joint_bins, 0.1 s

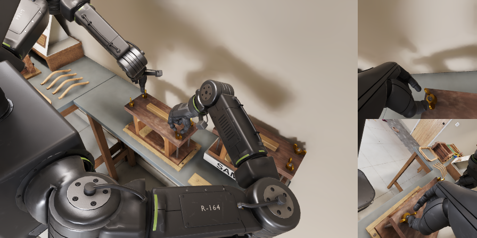R joints 69 42 -72 106 103 -74 -50, 429 -71 185, 0 -2 -100, -32 95 -2, 3, tips 13 29 103, 13 54 104, 5 37 62, -8 34 55, -18 33 49. L joints 115 30 -129 119 69 -81 135, 484 168 183, -2 -2 -100, -69 -72 2, 10, tips 13 -23 104, 13 -55 105, 5 -36 62, -9 -34 56, -18 -33 50. Torso joints 755. Base. Camera 66 -385 761, 51 44 -74, 68 -73 3

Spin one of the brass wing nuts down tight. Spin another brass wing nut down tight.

133 127 122 125 133 128 120 11 128 134 127 128 123 127 128 128 128 129 129 127 128 128 128 132 118 121 120 145 129 141 36 128 128 128 128 128 128 128 128 128 128 128 128 128 128 128 128 128 128 128
